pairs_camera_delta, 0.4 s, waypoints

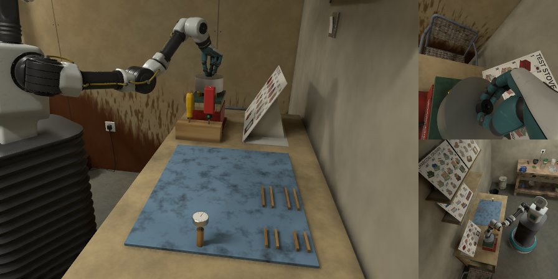R 1 -304 1335, -2 91 41, 63 -31 71, 17, tips 15 29 124, 24 62 125, 6 61 125, -10 43 56, -22 42 51. Base. Camera 505, 3 -92 -40

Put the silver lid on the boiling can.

position x=+0 y=+2 z=+0 grip=+2 thumb thumb_x=+0 thumb_y=-2 thumb_z=+0 index index_x=+0 index_y=+2 index_z=+0 middle middle_x=+0 middle_y=+2 middle_z=+0 ring ring_x=+0 ring_y=-1 ring_z=+0 little little_x=+1 little_y=-1 little_z=+1 | base forward=+0 left=+0 turn_left=+0.0
